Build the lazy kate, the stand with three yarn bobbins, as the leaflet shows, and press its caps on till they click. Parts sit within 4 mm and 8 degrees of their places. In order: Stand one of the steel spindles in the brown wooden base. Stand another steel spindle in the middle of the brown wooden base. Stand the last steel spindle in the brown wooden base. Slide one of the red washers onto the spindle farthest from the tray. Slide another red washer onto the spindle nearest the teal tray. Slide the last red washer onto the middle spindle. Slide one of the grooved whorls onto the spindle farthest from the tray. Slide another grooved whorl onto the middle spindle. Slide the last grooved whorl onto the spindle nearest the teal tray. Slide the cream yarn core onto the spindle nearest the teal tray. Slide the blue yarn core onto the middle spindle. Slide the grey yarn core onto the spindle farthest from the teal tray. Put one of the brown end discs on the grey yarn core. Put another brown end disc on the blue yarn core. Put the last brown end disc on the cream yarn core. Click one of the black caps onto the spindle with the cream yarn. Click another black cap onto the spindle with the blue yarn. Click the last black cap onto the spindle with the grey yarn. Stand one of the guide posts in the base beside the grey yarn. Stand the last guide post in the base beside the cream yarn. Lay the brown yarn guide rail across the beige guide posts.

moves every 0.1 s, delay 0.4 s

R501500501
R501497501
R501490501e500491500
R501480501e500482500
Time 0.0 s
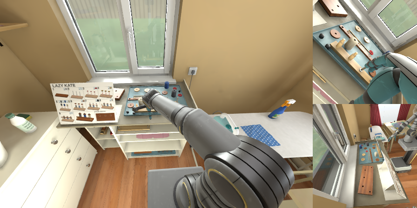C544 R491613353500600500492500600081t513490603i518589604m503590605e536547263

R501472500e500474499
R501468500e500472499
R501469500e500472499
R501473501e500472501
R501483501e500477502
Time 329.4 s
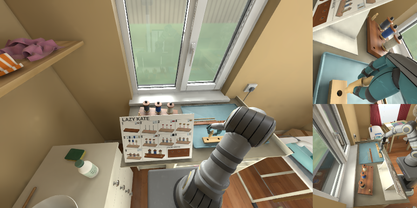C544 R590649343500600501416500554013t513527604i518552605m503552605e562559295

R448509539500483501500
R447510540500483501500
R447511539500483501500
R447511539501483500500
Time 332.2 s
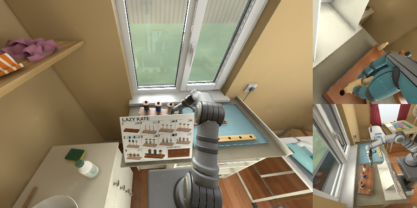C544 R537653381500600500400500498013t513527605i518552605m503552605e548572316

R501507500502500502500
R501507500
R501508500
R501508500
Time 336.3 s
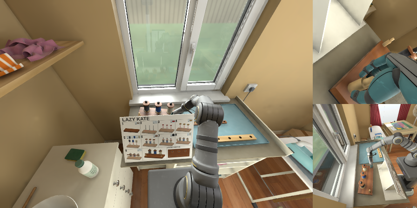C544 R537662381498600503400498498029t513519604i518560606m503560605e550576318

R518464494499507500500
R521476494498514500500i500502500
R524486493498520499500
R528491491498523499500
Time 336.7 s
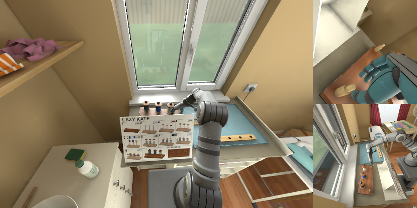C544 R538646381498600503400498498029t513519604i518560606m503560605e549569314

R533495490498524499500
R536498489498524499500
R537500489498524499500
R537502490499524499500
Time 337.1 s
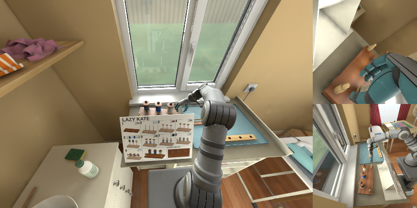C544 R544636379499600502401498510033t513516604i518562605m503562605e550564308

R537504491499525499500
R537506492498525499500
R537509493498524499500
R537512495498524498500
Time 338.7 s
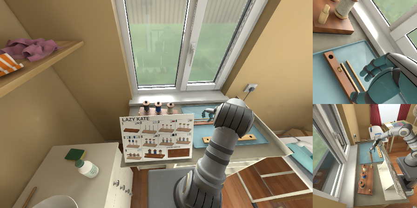C544 R593654368501600493467507594033t513516604i518562606m503562605e559565298

R507517502
hold
hold
hold
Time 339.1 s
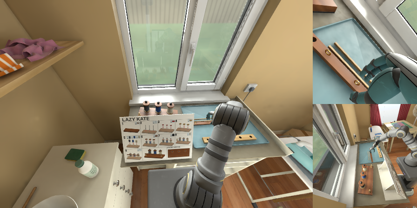C544 R602662369500600491490509599033t513516604i518562606m503562605e561569302

R500500500
hold
R500503502503501500500
R499508507507501500500
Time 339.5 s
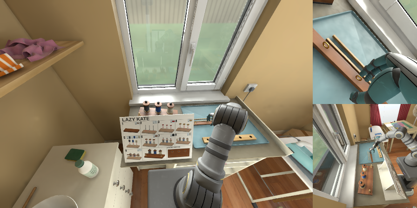C544 R604666369500600491492509599033t513516604i518562606m503562605e563571304

R499511509509500501500
R499512507
R500510504504500500500
R500508501
R500506497
R500503493
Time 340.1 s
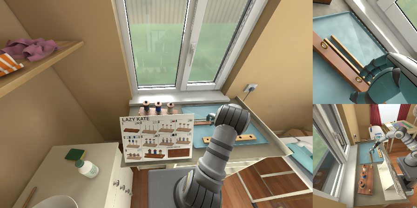C544 R604668371500600497493503600033t513516604i518562606m503562605e565572303

R501501488
R501500484
R501500484
R501499487
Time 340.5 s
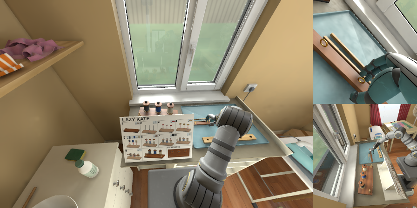C544 R604672372500600500493500600033t513516604i518562606m503562605e567574303

R500498493
R500497499
R500495506
R499494511
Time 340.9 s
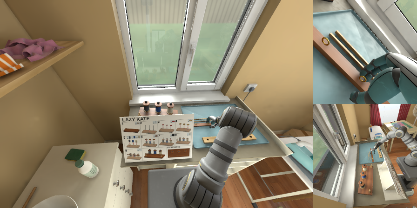C544 R604672367500600500493500600034t513516604i518562606m503562605e568572301

R499495512
R499497508
hold
R500499501
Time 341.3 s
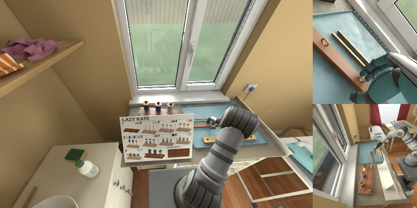C544 R604671366500600500493500600034t513516604i518562606m503562605e568571300

hold
hold
R504503501497500500500
R507507502495500500500
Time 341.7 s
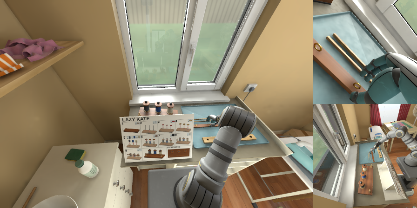C544 R604670369500600500493500600034t513516604i518562606m503562605e567571301

R510510502493500500500
R509511503493500499500
R507511501
R504511501
R502507501499500500500
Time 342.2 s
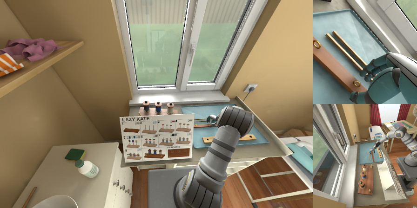C544 R605671369500600497493503600034t513516604i518562606m503562605e567573302

hold
R500502500
Rt500503500i500497500m500497500
Rt500505500i500495500m500495500
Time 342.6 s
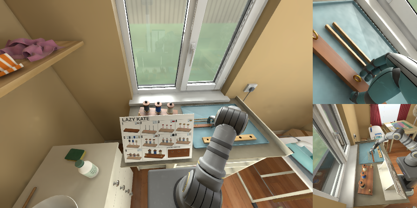C544 R607675369501600492493509599033t513516604i518562606m503562605e567576306

Rm500495500
Rt500504501i500494500m500495500
Rt500503501i500494500m500495500
Rt500504500i500494500m500495500
Rt499500500i500493500m500499500
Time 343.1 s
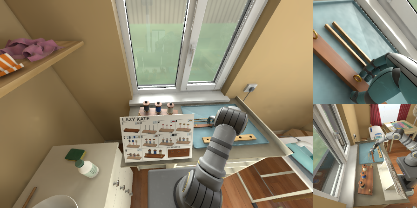C544 R608675370500600492493508599030t513518604i518561606m503560605e568577306

Ri500493499m500500499
Rt500510498i499494498m500496499
Rt502519494i499490496m501493497
Rt503526491i499487495m501492497
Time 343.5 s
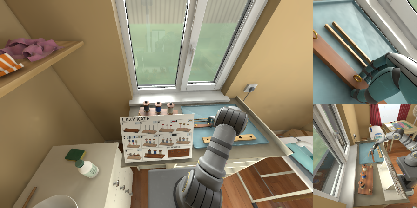C544 R608675370500600492493508599022t513521605i518556606m503555606e568577306

hold
Rt502523492i499486495m500492497
hold
hold
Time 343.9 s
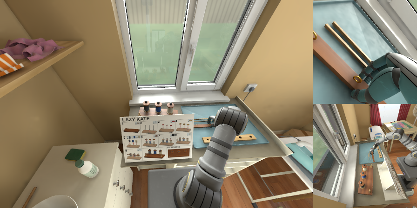C544 R608675370500600491493509599020t513521605i518553605m503554605e568577306

R500489500
R500474500
R499454500
R496441500
R485436502500501500500
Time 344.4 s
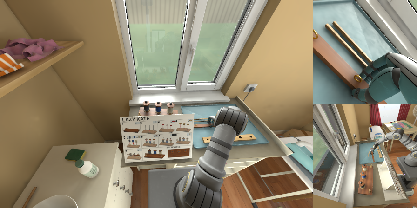C544 R608675370500600491493509599019t513523605i517554605m503554605e568577306

R472438505
R456448509500502500500
R444458511500503500500
R437466512500503500500
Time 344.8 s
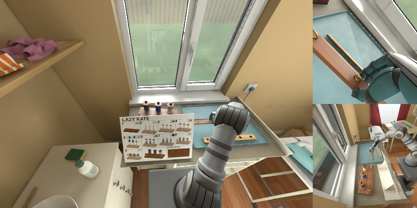C544 R607660369501600491493509599019t513523605i517554605m503554605e564571303

R434470513500503501500
R433473512500503501500
R432476512499504501500e469488483
R431480511499504500500e471491485
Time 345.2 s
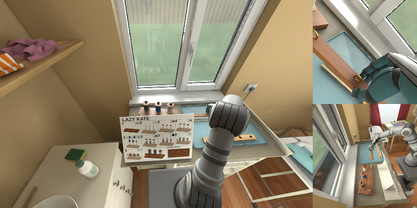C544 R592643372501600492495508600019t513523605i517554605m503554605e553561296

R429486511500504500500e473494487
R428493510500503500500
R428500508500503501500
R428508506500503501500
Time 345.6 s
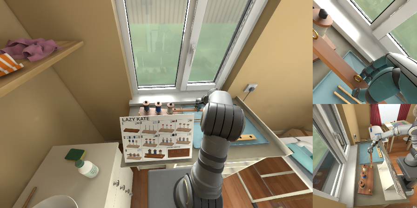C544 R570635376500600491499509600019t513523605i517554605m503554605e543556290

R429515505500504501500
R430521504500504500500
R432525503500504500500
R433526502500504500500
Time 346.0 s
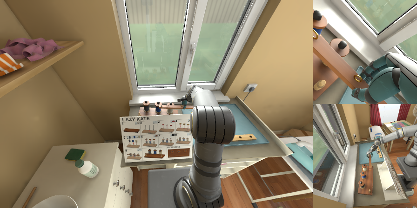C544 R545631384500600491503509600019t513523605i517554605m503554605e534552291

R437527502
R450527502500503500500
R466527501
R482520500
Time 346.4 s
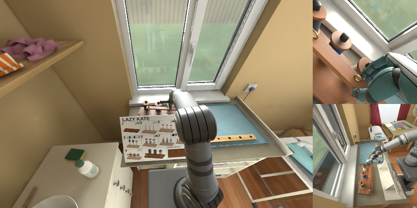C544 R522638385500600491507509599019t513523605i517554605m503554605e524554292

hold
R499503500501500501500
hold
hold
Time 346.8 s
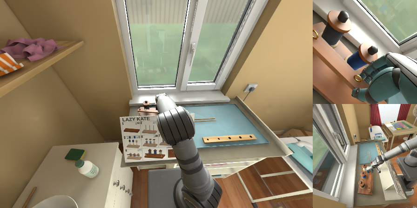C544 R506647385500600491511509599019t513523605i517554605m503554605e514559295

hold
R501500501
R501503501
R501505501500499501500
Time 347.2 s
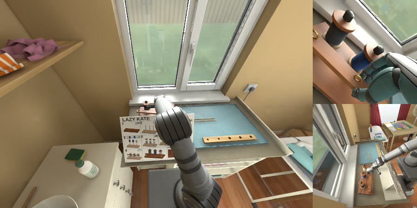C544 R505649385499600492511509599019t513523605i517554605m503554605e512560296

R501506501
R501507501500498502500
R501507500
R501507500
R501507500
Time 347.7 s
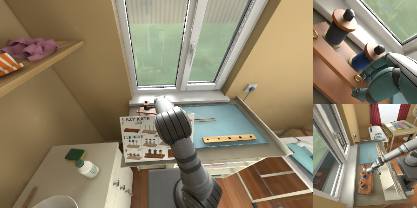C544 R505650386499600492510509599019t513523605i517554605m503554605e512561296

R501507500
R501507500
R501507500
R501507500
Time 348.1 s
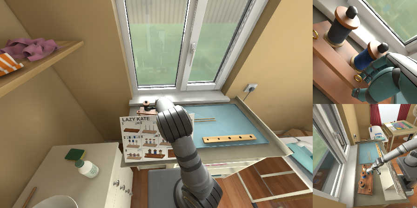C544 R505652386497600492508509599019t513523605i517554605m503554605e513561297

R501507500
R501507500
R501507500
R501505500
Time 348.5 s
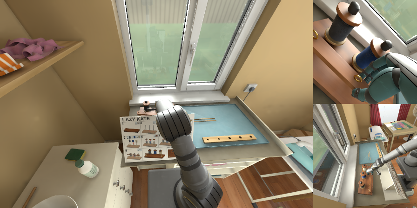C544 R505655386497600492509509599019t513523605i517554605m503554605e513562299

hold
hold
hold
R501500500
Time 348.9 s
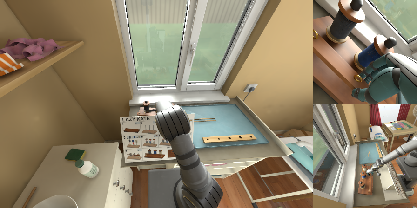C544 R505657386497600492509509599019t513523605i517554605m503554605e513563300

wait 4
Ri500487495m500491496
hold
hold
Rt502521493i499487496m501492497
Rt501510498i500494499m500496499
Rt499500500i500501500m500500501
Rt500499500m500501500
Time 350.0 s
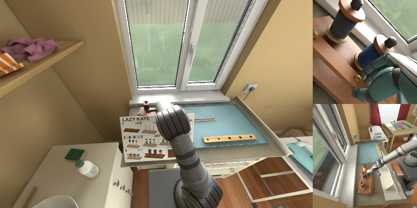C544 R505657386497600492509509599019t513523605i518554605m503554605e513563300

Rt500499500i500502500m500502500
Rt500499500i500502500m500502499
Rt500497500i500503500m500503500
Rt500496500i500504500m500505500
Rt500498500
hold
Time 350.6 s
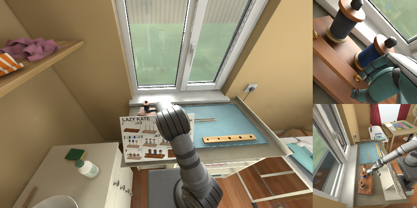C544 R505657386497600492509509599023t513520605i518556605m503556605e513563300

Rm501501500
hold
hold
R500490500
